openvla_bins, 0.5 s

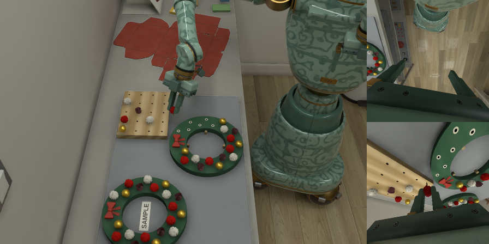R -34 -48 1389, -26 86 44, 80 45 -40, 17. L 520 -156 1217, 0 67 74, 96 21 -19, 110. Base. Camera 1105, 0 -67 -74

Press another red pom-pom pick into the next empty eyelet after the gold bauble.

209 134 126 128 128 128 27 128 128 128 128 128 128 255 128 128 128
